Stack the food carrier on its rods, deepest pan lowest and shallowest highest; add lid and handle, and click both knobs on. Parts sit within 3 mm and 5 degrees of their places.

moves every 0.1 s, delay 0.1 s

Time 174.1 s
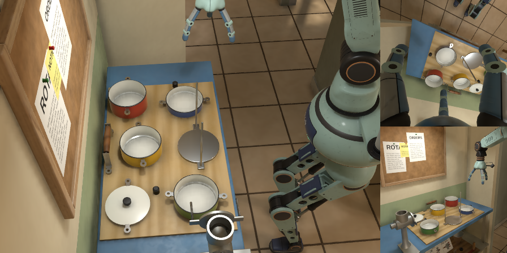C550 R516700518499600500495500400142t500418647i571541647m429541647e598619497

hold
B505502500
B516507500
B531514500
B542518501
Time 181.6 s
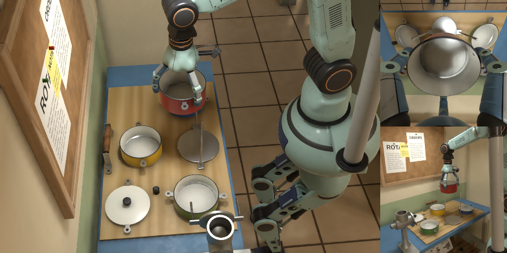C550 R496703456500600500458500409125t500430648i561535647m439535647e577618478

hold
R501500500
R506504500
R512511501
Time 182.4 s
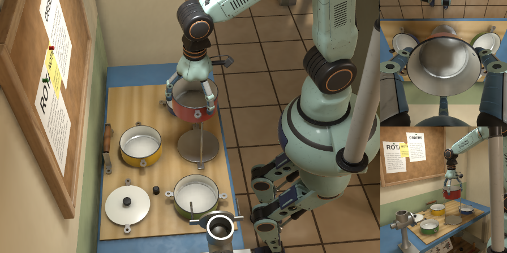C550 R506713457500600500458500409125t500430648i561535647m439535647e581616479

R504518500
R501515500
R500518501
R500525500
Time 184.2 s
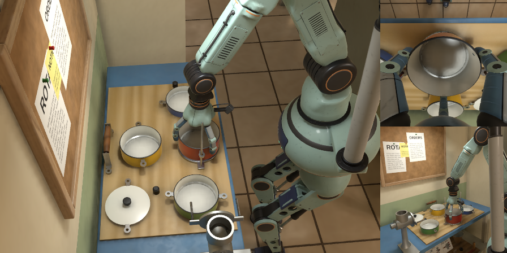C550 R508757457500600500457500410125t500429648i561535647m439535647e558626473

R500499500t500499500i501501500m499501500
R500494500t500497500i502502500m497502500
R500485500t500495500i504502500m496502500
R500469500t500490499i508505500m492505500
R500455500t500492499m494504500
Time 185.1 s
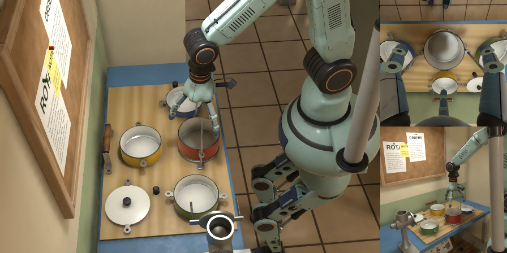C550 R508729457500600500458500409142t500418647i571541647m429541647e575618478

R499459500
R499472500500502500500
R495481499500507500500
R489486499500514499500
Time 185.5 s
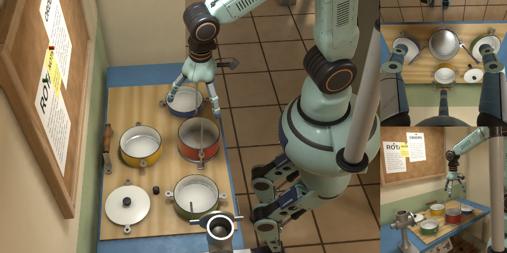C550 R508712457500600500455500411142t500418647i571541647m429541647e584616480

R480496498501523499500
R473506498501531500500
R472512497500537501500
R473515497500542501500
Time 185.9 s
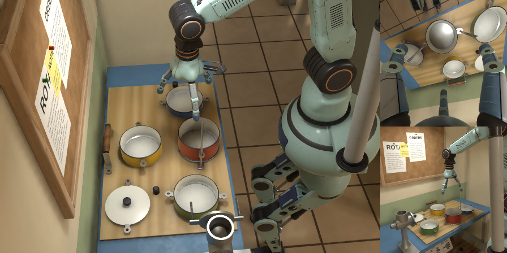C550 R498712456500600500424501435142t500418647i571541647m429541647e577617478

R476515498500543500500
R477515498500543501500
R478515498500544501500
R479516498500545501500
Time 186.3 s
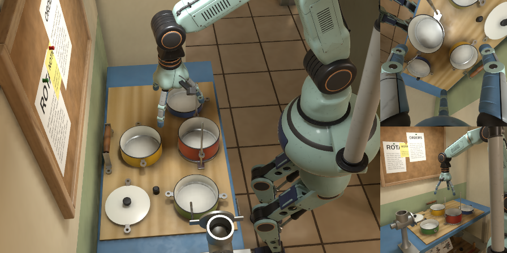C550 R487718455500600500400500495142t500418647i571541647m429541647e566622476

R479515498500545501500
R479515497500545500500
R480516497500545500500
R480517498501545501500
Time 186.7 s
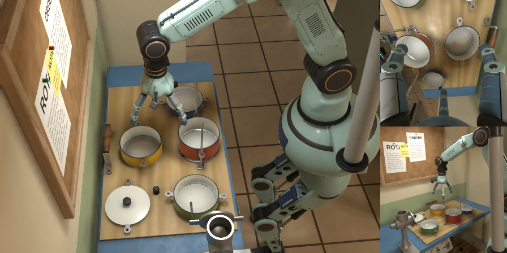C550 R478725454501600500420501560142t500418647i571541647m429541647e556627473

R480517498501544501500
R479518497500544501500
R479521497500543501500
R481524498500541501500
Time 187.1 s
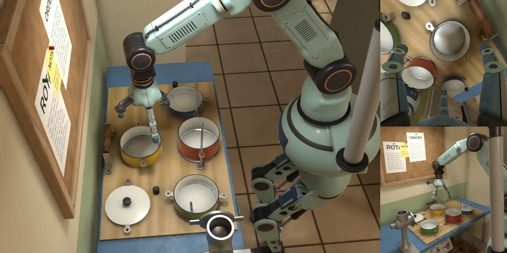C550 R469733453500600500476500597142t500418647i571541647m429541647e547633471

R485526498500536501500
R488527499500532500500
R493522499500522500500
R498516500500512501500
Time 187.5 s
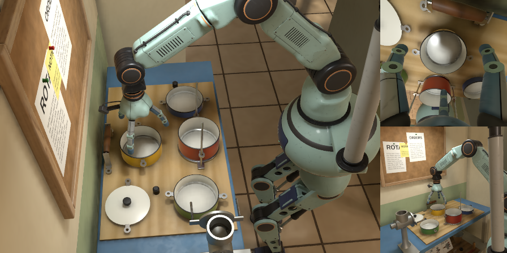C550 R462744452501600500527500596142t500418647i571541647m429541647e538641470

R500507500500505501500
hold
hold
R501508500500501500500
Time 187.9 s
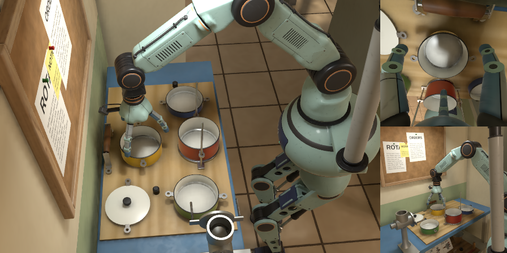C550 R462747452500600500534500594142t500418647i571541647m429541647e536643469

R502517500
R502524500500501500500
R502528500
R501526500
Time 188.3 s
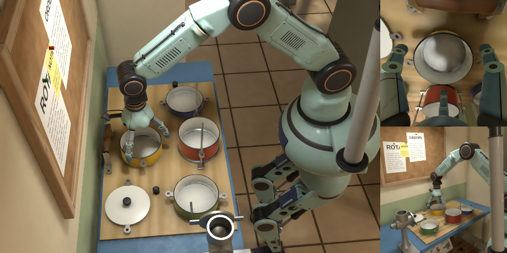C550 R463755452500600500536500593142t500418647i571541647m429541647e534645469

R500520500
R500510500
hold
hold
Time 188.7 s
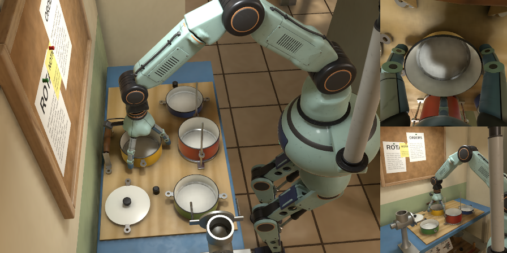C550 R463762452500600500536500593142t500418647i571541647m429541647e531649468

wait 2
Rt500512500i490494500m510494500
hold
Rt500511499i492495499m508495499
Rt500497500i502501500m498501500
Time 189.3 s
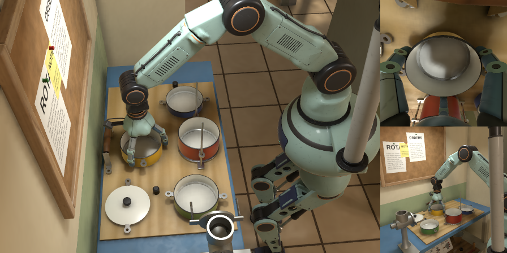C550 R463762452500600500535500593128t500427647i563536647m438536648e531649468

Rt500502502i493496502m506496502
Rt500510503i483490504m516491503
Rt500520502i475486502m525486502
hold
R500496500i476486502
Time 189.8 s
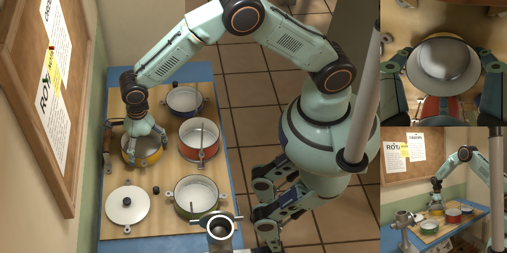C550 R463762452500600500535500593125t500430648i561535648m440535648e531649468

R500490500500501500500t500516502
R501477500
R502462500
R505449500
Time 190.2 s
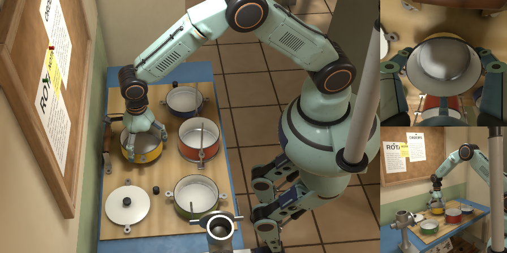C550 R463755452500600500536500593125t500430648i561536648m440535648e533646469

R509443501500501500500
R515442502
R522445502500502499500
R529448503
